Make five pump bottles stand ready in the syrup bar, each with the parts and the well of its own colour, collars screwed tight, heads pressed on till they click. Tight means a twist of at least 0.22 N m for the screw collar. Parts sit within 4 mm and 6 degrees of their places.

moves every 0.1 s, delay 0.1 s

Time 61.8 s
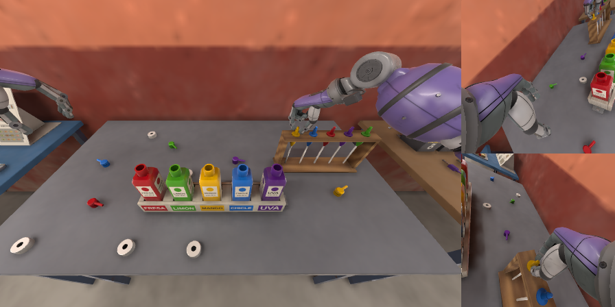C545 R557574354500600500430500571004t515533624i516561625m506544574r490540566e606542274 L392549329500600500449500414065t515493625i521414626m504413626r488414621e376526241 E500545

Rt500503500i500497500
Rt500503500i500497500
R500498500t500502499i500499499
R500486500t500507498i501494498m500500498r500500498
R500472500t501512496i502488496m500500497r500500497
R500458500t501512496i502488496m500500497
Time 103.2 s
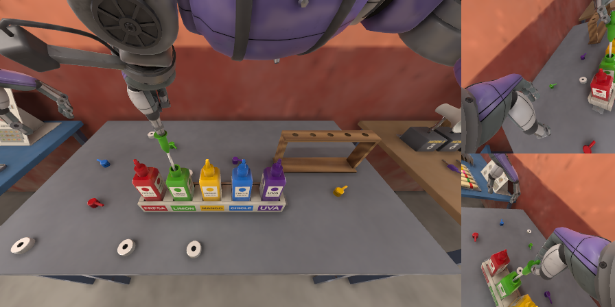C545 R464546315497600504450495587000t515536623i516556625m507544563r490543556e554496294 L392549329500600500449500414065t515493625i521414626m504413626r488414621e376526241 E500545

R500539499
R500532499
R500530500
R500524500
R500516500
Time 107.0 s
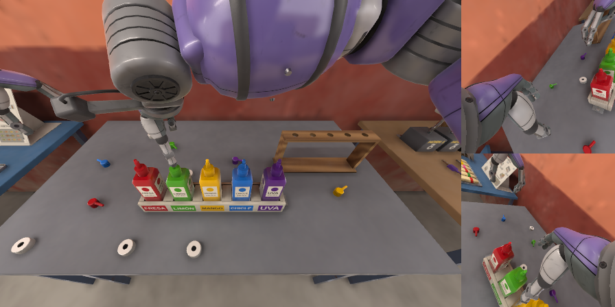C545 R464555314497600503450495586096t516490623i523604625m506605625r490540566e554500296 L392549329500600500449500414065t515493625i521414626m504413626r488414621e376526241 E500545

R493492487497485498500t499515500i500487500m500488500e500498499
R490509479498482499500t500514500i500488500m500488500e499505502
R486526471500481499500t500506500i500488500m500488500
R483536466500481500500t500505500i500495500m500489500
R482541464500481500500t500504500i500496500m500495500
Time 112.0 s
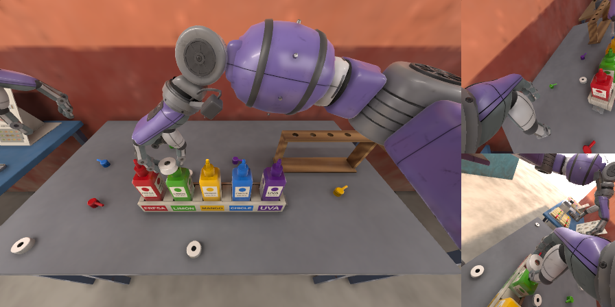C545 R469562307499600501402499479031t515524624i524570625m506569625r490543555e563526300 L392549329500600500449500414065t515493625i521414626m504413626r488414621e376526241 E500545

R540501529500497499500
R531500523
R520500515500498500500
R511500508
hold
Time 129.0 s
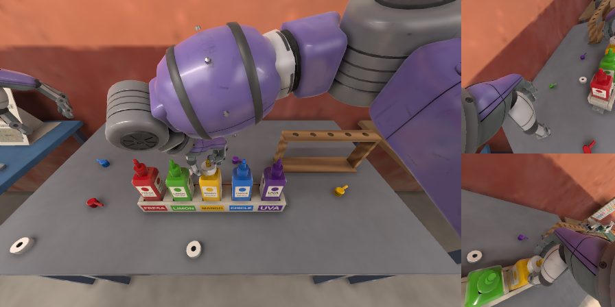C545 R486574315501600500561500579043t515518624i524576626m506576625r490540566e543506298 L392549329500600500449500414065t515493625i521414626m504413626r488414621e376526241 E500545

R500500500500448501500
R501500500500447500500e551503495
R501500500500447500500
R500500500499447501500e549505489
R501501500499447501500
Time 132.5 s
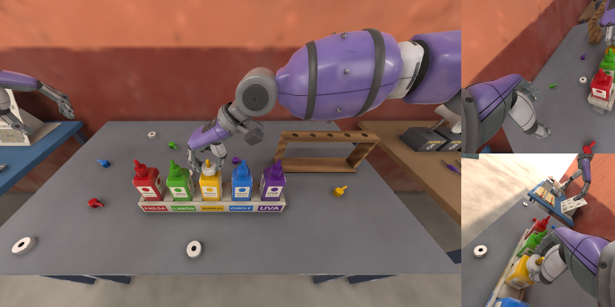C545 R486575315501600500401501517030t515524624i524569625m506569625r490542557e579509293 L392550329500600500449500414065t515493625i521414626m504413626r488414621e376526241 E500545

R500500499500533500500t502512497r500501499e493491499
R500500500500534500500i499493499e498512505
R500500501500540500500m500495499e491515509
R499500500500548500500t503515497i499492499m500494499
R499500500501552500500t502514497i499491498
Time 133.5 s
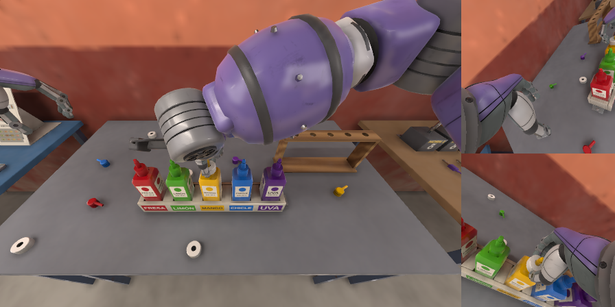C545 R486575315499600500518500598031t515523624i524569626m506568625r490543556e554503297 L392549329500600500449500414065t515493625i521414626m504413626r488414621e376526241 E500545

R499500499500554500500t503512498e463520504
R499500499499553500500t503510499i499495499e470536507
R500501500499545499500t501504499i499498499m500498499
R501501499499534499500t500499500i500500499m500500499
R500500499499521500500t500499500i500501500m500501500e489503499
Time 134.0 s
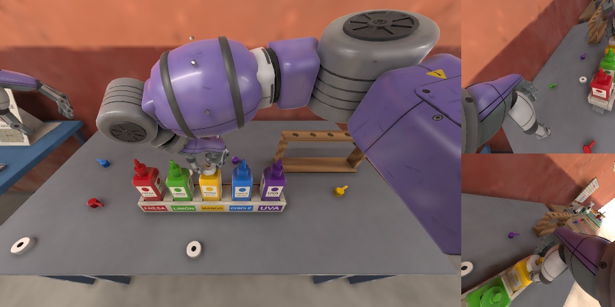C545 R486575315500600500589500546031t515523625i524570626m506569625r490543556e536514299 L392549329500600500449500414065t515493625i521414626m504413626r488414621e376526240 E500545

Rt500498500i500502500m500502500
Rt501498499i500502500m500502500
Rt501496500i500505500m500505500
Rt501496500i500505500r500498505
R500501500500495500500t500498500r500497506
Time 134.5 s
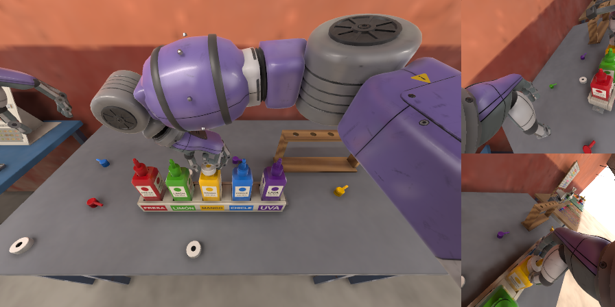C545 R486574315500600500596500529040t515519624i524574625m506574625r490543556e534514299 L392548329500600500449500414065t515493625i521414626m504413626r488414621e376526241 E500545

R500501500500485500500i499501500r500498508
R500500500500472500500
R500500500500459500500r500500504e519478498
R501500500500451500500e526471496
R501499499500447500500
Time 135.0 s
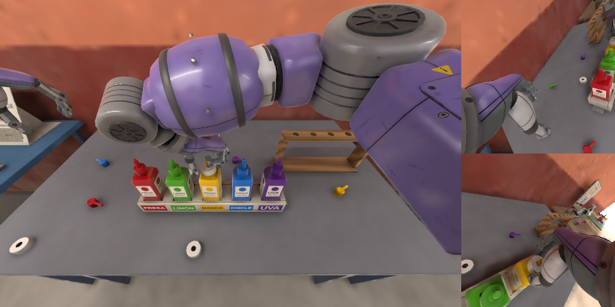C545 R486575315500600500579500562043t515518624i523576625m506576625r490540565e539511299 L392549329500600500449500414065t515493625i521414626m504413626r488414621e376526241 E500545

R501500499500448500500
R500499500500448500500
R500500500500448500500
R500500500499447501500
R501500500499448501500e550507490
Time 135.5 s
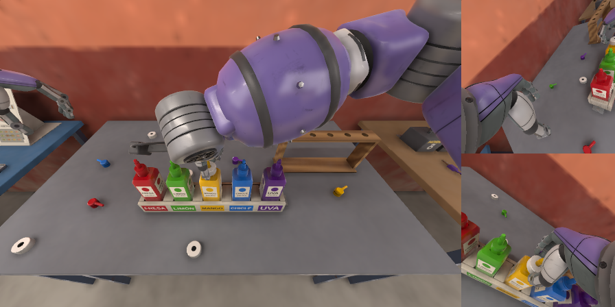C545 R486575315501600500495500600043t515518624i523576625m506576625r490540566e560506297 L392549329500600500449500414065t515493625i521414626m504413626r488414621e376526240 E500545

R501500501500447501500
R501500501500449501500
R500499501499455501500
R500500501499459501500e512505496
R500500502499461501500
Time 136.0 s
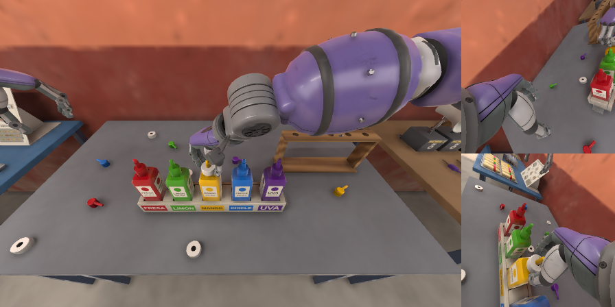C545 R486575314501600500414501552043t515518624i523576625m506576625r490540566e580510292 L392549329500600500449500414065t515493625i521414626m504413626r488414621e376526240 E500545

R500500502500462501500e502515503
R500501501500462500500
R500500501500457500500
R500500500500452500500
R499501500500449500500e467522514
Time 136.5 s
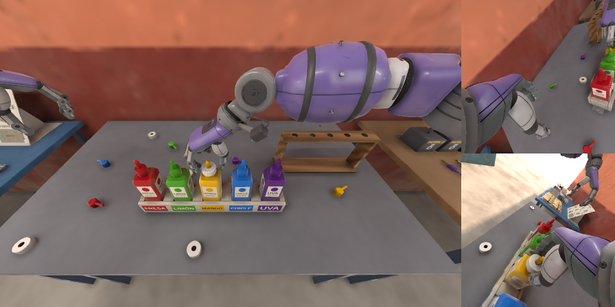C545 R487576315500600500402500482043t515518624i523576625m506576625r490540566e577523296 L392550329500600500449500414065t515493625i521414626m504413626r488414621e376526241 E500545

R499500500500447500500
R499500500500446500500
R500500500500447499500e448504509
R500500500500447499500
R500500500501447499500t500501500i500498500m500498500e446496503
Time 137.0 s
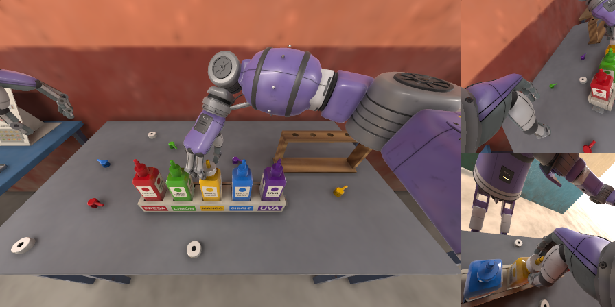C545 R486575315499600500457499410043t515518624i523576625m506576625r490540566e553528301 L392549329500600500449500414065t515493625i521414626m504413626r488414621e376526240 E500545

R500501500501454499500t500505500i500495500m500495500
R500500501501466498500i500495500m500495500e467492498
R501500500501489498500i500495500m500495500e488488499
R501500500501511498500t500503500i500496500
R501500501501532499500t500502500i500498500m500499500
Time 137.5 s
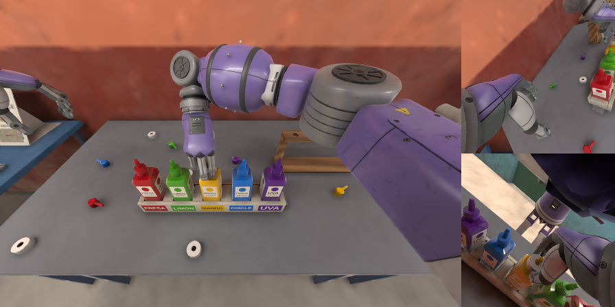C545 R486575314500600500508500400034t515521624i523571626m506571626r490540566e543524301 L392549329500600500449500414065t515493625i521414626m504413626r488414621e376526241 E500545

R500500501501545500500t502513498i500494499m500494498r500500498
R501500501500552500500t503522494i499489497m499489496r500500497
R500500500500553501500t503523493i498488496m499488495e553496494
R500500500500554501500t503521494i498487497m500487496r500500497
R500500500500554501500t502518495i498488497m500489497r500500497
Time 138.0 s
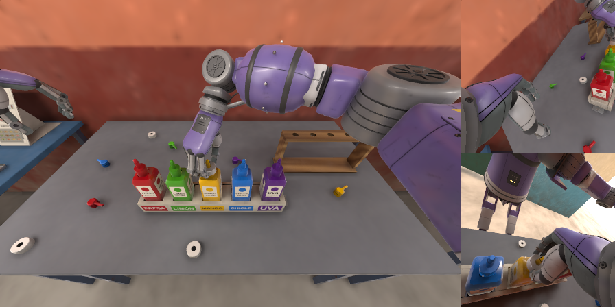C545 R486575315500600501440501420030t515525624i524569625m506569625r490540563e561525300 L392549329500600500449500414065t515493625i521414626m504413626r488414621e376526240 E500545

R500500501500553501500i499489497m500490497e541482486
R500500501500552501500t502517496i498490498r500501497
R500499500500545501500t503526492i498486496m500487495e518459485
R500499500500539501500t504528491r500501497
R500500500500534501500i498485496m500486495
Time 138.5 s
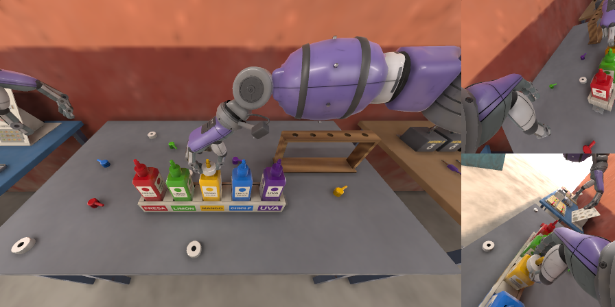C545 R486575315501600500400501499030t515524624i524569625m506568625r490541559e578513294 L392549329500600500449500414065t515493625i521414626m504413626r488414621e376526241 E500545

R500500499500533500500t504528491m499486495r500501498
R500500499500532500500e492481496
R500500500500532500500r500501499e499506503
R500500501500534501500e501524509
R500500501500541500500
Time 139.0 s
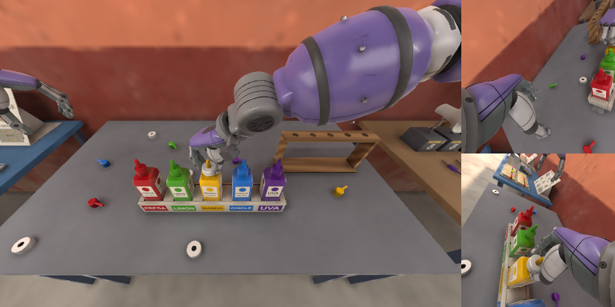C545 R487576315501600500416500555029t514524624i524568625m506568625r490542556e576500291 L392549329500600500449500414065t515493625i521414626m504413626r488414621e376526241 E500545

R500500501500549500500
R499500500500552500500t503526492i497486496m500487496r500501500
R499500500500554500500
R499500500500554500500e448496507
R500500500500554499500t504526492i498487496m500488495
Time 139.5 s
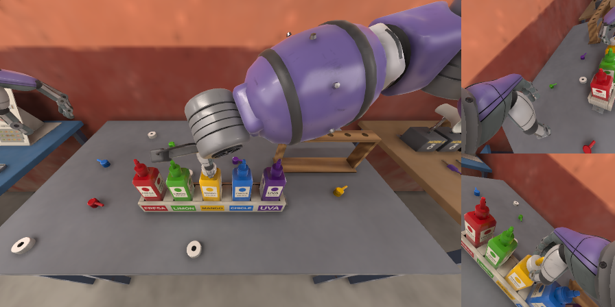C545 R486576315500600499496501600029t515524624i523568625m506568626r490543556e557504297 L392549329500600500449500414065t515493625i521414626m504413626r488414621e376526241 E500545

R500500500500553499500t504525492
R500500500500554499500
R500499500500554500500t507525493e464523504
R500499500500551499500t512525493i498488497m499486495e472529504
R501500500500542499500t516525493
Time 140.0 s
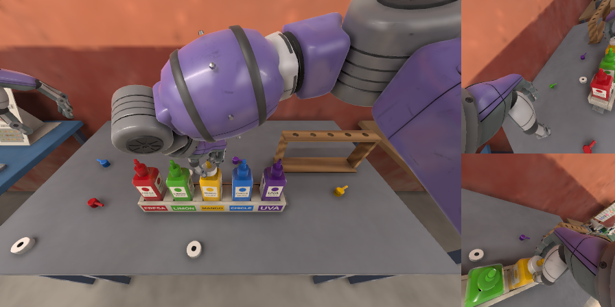C545 R487576315500600500579500562028t505525623i524567625m507569626r490543556e538512299 L392549329500600500449500414065t515493625i521414626m504413626r488414621e376526241 E500545

R500499499500530500500t520525493i498490497
R499499500500517500500t522523494m499489496
Rt522520495i496491497m499490496
Rt521518496
Rt518515497m500494498
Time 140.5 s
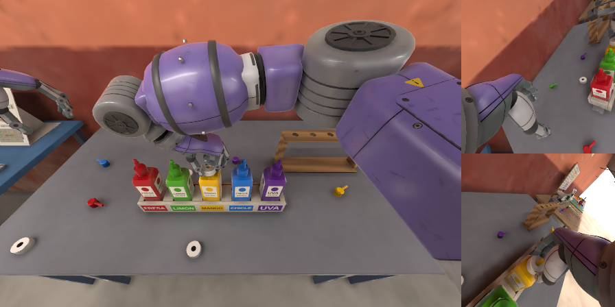C545 R487575314501600500595499530025t506526623i525567625m506566625r490543556e534515299 L392549329500600500449500414065t515493625i521414626m504413626r488414621e376526241 E500545

Rt512515497i497487497m500499500
Rt507507499i499494499
Rt500501500i501500500m500500499
Rt500499500i500501500m500501500
Rt501498500i500502500m500502500
Rt502498500i499502500m500502500
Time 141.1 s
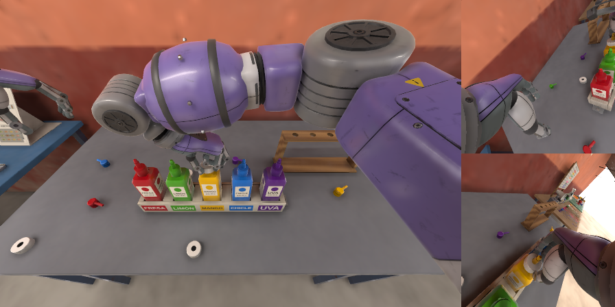C545 R486575315501600500596499530026t508526623i525571626m506564623r490543556e534515299 L392549329500600500449500414065t515493625i521414626m504413626r488414621e376526241 E500545

Rt502497500i500503500m500503500
Rt504495501i500504500m500508501r500498504
Rt504496501i500503500m501509502r500499505
Rt504497501m501509502r500499505
Rt503499500i499499500m501506501r500499505
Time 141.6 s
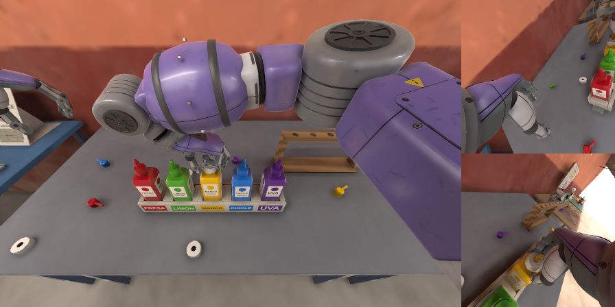C545 R486575315501600500596500529038t512521624i524576626m506572625r490542559e534515299 L392549329500600500449500414065t515493625i521414626m504413626r488414621e376526241 E500545

Ri499498500m500501500r500499504
Rt501500500m500498500r500499504
hold
Rm500498500
hold
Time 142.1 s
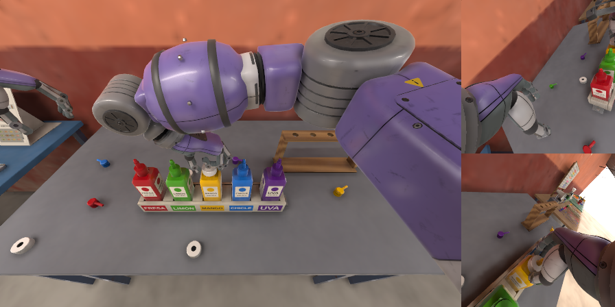C545 R486575315500600500596500529039t515520624i523574626m506574626r490541566e534515299 L392549329500600500449500414065t515493625i521414626m504413626r488414621e376526241 E500545

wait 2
R500500500500494501500t500498500i500502500m500502500
R500500500500484501500
R500500500500471500500e513489500
R500500500500460500500e519478498
R500500500500454500500e525475497
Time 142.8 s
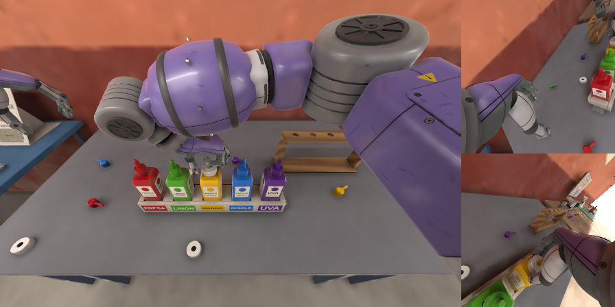C545 R486575315500600500587500550042t514518624i523576626m506576626r490541566e537513299 L392549329500600500449500414065t515493625i521414626m504413626r488414621e376526241 E500545

R501500500500452500500
R501500499500451500500
R500499500500451500500
R500500500500459500500
R501500500500472500500
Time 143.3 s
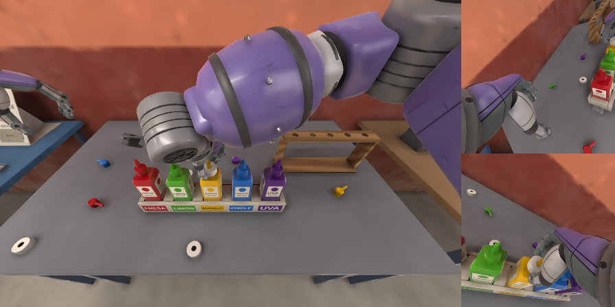C545 R486576315500600500518500598043t514518624i523576626m506576626r490541566e554506298 L392549329500600500449500414065t515493625i521414626m504413626r488414621e376526241 E500545

R500500500499481501500
R500500500499484501500
R500500500500484500500
R500500500500484500500
R500500500500475500500e523503495
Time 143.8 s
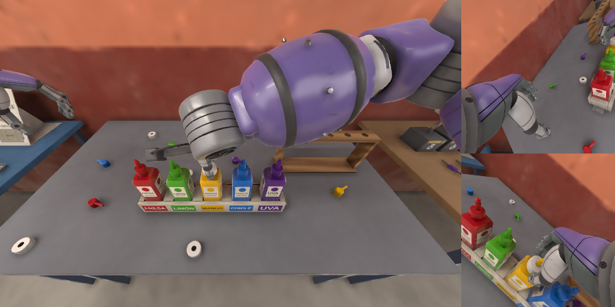C545 R486576315500600500479500598043t514518624i523576626m506576626r490541566e565508297 L392549329500600500449500414065t515493625i521414626m504413626r488414621e376526241 E500545

R500500500500463500500t501501500i500499500m500499500
R501500501500460501500t501505500i500494500m500494500e529504491
R501500501500467501500
R500499501500482501500t500505500i500494500m500494500
R500500501500496500500t500498500i500494500m500494500
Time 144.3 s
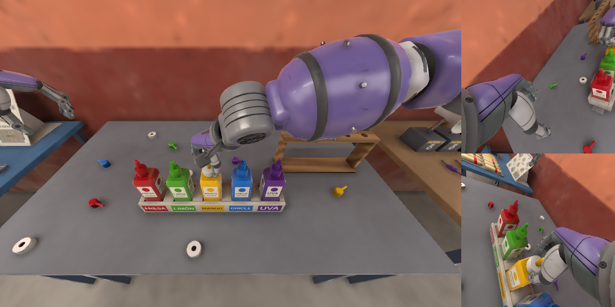C545 R486576315500600501427500568034t516521624i523571626m506571626r490541566e578510293 L392550329500600500449500414065t515493625i521414626m504413626r488414621e376526241 E500545

R500500500500505500500t500506499i500496499m500496499
R500500500500508500500t501519495i499492497m500492496r500500497
R500500500499509500500t502532490i499489496m499489495
R500500500500509500500t502531490i498487496m499487495r500500497
R500500500500519500500t503530490i498486496m499485494r500500497e487495503
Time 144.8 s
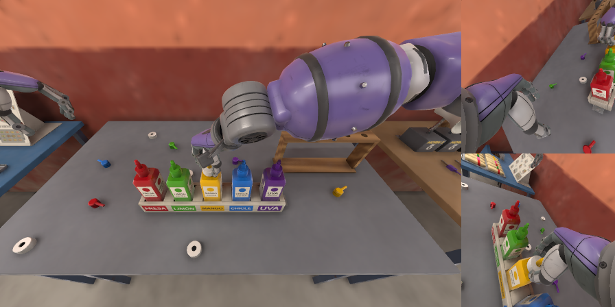C545 R486576315500600500434500575029t515524624i524567625m506569625r490541563e576510294 L392550329500600500449500414065t515493625i521414626m504413626r488414621e376526240 E500545

R500500500500534500500i498485496
R500500500500546500500t506530490i498486496m500484494r500500497
R501500501500550500500t511530490i498488496r500501497e455495509
R501500501500550499500t516529491i498490497
R502500501500551499500t521526493i498493498m498483494r500501497e452498505
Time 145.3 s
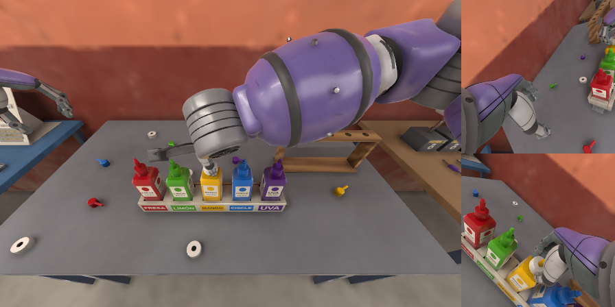C545 R486575315499600500486500599026t502525622i524563624m508570625r490541559e563507297 L392549329500600500449500414065t515493625i521414626m504413626r488414621e376526241 E500545

R503500500499552499500t525524494i498496499m497485495
R502501500499551499500t514518495i499503501m497487496r500501498e458505501
R502501499499551499500t495507498i500498500m498488497
R501500497500549499500t491483506i501507502m500504502r500499507e469523503
R501501495499543499500i501506502m500504502
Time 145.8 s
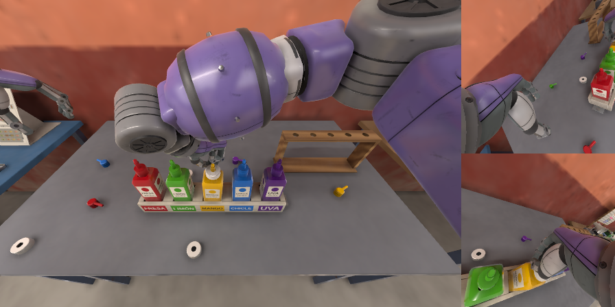C545 R486575316499600500575500566001t520544619i523558623m507563624r490543556e539512299 L392549329500600500449500414065t515493625i521414626m504413626r488414621e376526240 E500545

R501502495499528500500
R499501497500511500500t498494501m499497500r500499505
Rt499498500m498495499
Rm498494499
R500500499500500500500m498493499
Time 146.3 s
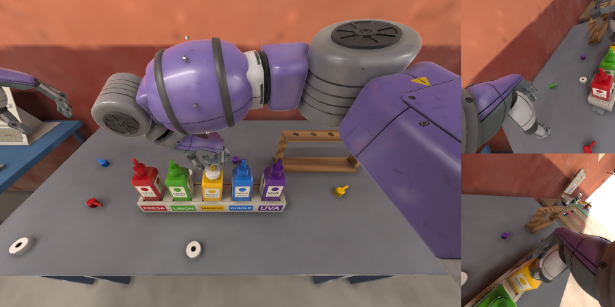C545 R487574315501600501593499538025t515528624i524565625m508570627r490540566e535515299 L392549329500600500449500414065t515493625i521414626m504413626r488414621e376526240 E500545

Rm498492498
Rt500500501m498492498
Rm498492498
Rm498492497
R500500499500500500500t500501500m499492497
Rm499491497
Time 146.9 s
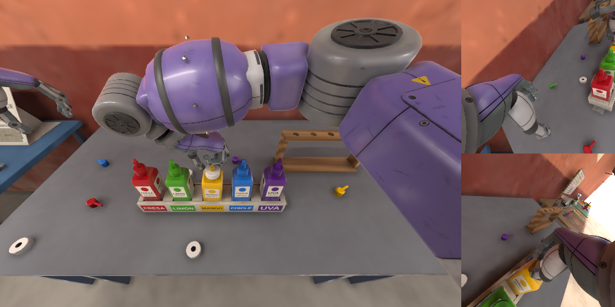C545 R487574316501600502593498537024t515528625i524565625m506568627r490540566e535515299 L392549329500600500449500414065t515493625i521414626m504413626r488414621e376526240 E500545

Rm499492497
hold
Rt500497500i500503500m499495497
Rt500492500i500509500m499502497
Rt500488500i500512500m500508497
Rm500509498
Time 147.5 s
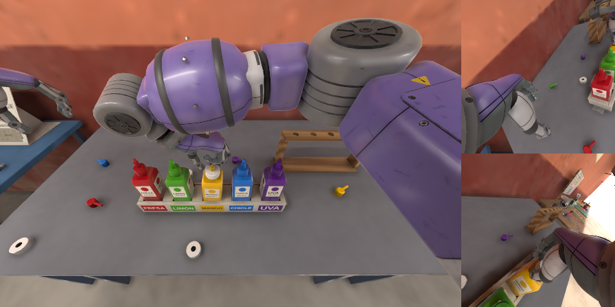C545 R487574316501600502593498537031t515523625i524571625m505568625r490540566e535515299 L392549329500600500449500414065t515493625i521414626m504413626r488414621e376526240 E500545

Rm500508499
Rm501505502
hold
hold
R500500499
R499501496498500501500
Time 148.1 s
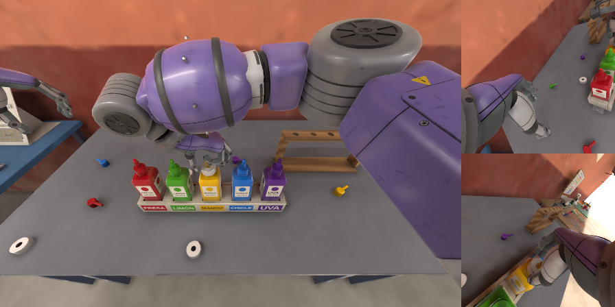C545 R487574316501600502593498537047t515516625i524578625m506578625r490540566e535515299 L392549329500600500449500414065t515493625i521414626m504413626r488414621e376526241 E500545

R498502494497500502500
R499502496
hold
hold
R500500500500499500500t500501500i500499500m500499500
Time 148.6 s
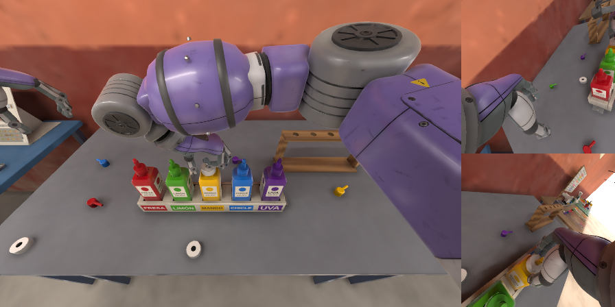C545 R486575314499600499593501537047t515516625i524578625m506578625r490540566e535516299 L392548329500600500449500414065t515493625i521414626m504413626r488414621e376526241 E500545

R500500500500494500500
R500500501501489500500
R500500501501487500500
R500500501500484499500
R500500501500470500500e514478497
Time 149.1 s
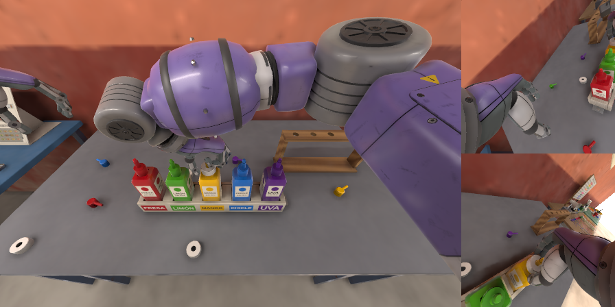C545 R486575314499600500586500551045t515517625i524577625m506577625r490540566e537515299 L392548329500600500449500414065t515493625i521414626m504413626r488414621e376526241 E500545

R500500501500457500500
R501499499500459500500e528483498
R501500499500469500500
R500500500500483500500
hold
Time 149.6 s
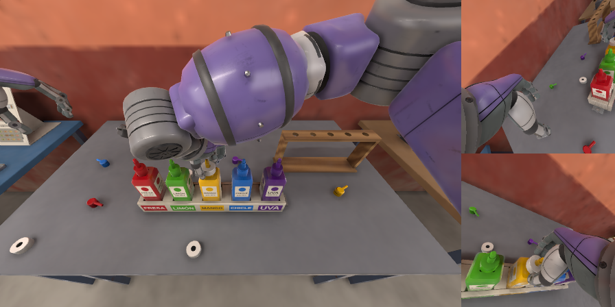C545 R486575314500600500539500592045t515517625i524577625m506577625r490540566e548507298 L392549329500600500449500414065t515493625i521414626m504413626r488414621e376526241 E500545

hold
Rt500503500i500497500m500497500
Rt500509500i500491500m500492500
R500500500500500500500t500512500i500488500m500488500
Rt500505499i500498500m500498500r500500499
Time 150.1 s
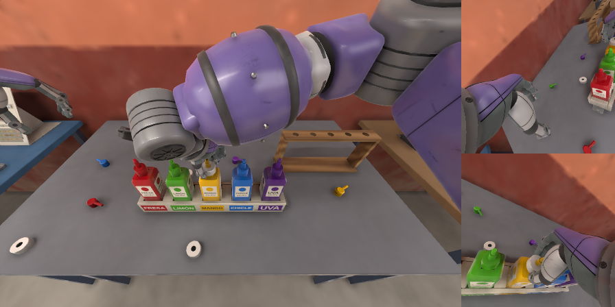C545 R486575314500600500539500592035t515521625i524571626m506572625r490540566e549507298 L392549329500600500449500414065t515493625i521414626m504413626r488414621e376526241 E500545

Rt501516496i499495498m500496498r500500497
Rt503530490i498488496m499490495
Rt504535486i498483494m499484493r500500497
R500499501500505500500i498482495r500500497
R500499501500510500500t504535486i498479494m500482493
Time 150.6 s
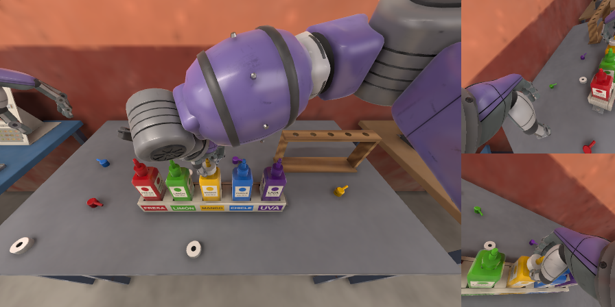C545 R486575315500600500541500591029t515526624i524570625m506570624r490540562e548507298 L392549329500600500449500414065t515493625i521414626m504413626r488414621e376526241 E500545

R500499500500512500500r500500497
R500499500500512500500i497480494r500501497
R500499500500511500500t505529490i496485496m499486496e492498499
R501499500500510500500t506527491i496486496m499487496r500501497
Rt508528490m499485495
